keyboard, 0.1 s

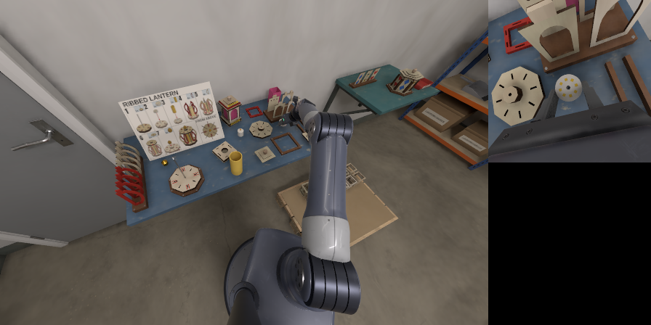R 238 672 735, -20 84 51, 93 0 36, 48. Base. Camera 716, 0 83 56, 100 0 0

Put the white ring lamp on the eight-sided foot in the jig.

> a14 r17 s10 q1 x10
